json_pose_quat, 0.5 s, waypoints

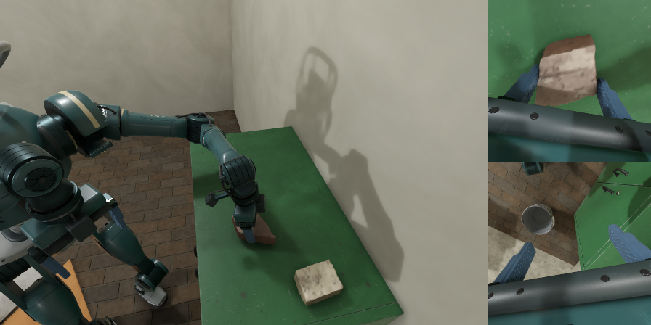R 352 30 181, 0 0 -100, 0 100 0, 110. L 539 322 38, 15 9 -98, -43 90 2, 80. Camera 726 -5 624, -40 61 -68, 83 55 0
{"right": {"position": [0.352, 0.030, 0.181], "rotation": [0.000, 0.000, -1.000, 0.000], "gripper": 0.110}, "left": {"position": [0.539, 0.322, 0.038], "rotation": [0.082, -0.217, 0.972, 0.030], "gripper": 0.080}}

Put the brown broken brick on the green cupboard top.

{"right": {"position": [0.351, 0.029, 0.181]}, "left": {"position": [0.538, 0.320, 0.023], "rotation": [0.083, -0.216, 0.972, 0.030], "gripper": 0.110}}
